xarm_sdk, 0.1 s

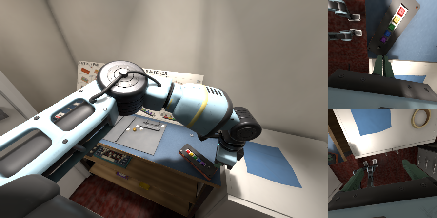R 415 -377 201, 0 0 -100, 0 -100 0, 110. L 460 -100 55, 0 0 -100, 98 -17 0, 5. Base. Camera 194 28 470, 76 25 -60, 32 -95 0
right.set_servo_cartesian([414.5, -377.2, 200.6, 180.0, 0.0, 0.0])
right.set_gripper_position(850)
left.set_servo_cartesian([460.0, -100.2, 55.1, -179.9, 0.3, 80.0])
left.set_gripper_position(36)
base.move(0.0, 0.0, 0.0)

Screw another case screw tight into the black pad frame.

right.set_servo_cartesian([414.6, -377.5, 200.4, 180.0, 0.0, 0.0])
left.set_servo_cartesian([460.3, -101.2, 52.1, -179.9, 0.2, 79.9])
left.set_gripper_position(3)
base.move(-0.1, 0.0, 0.0)
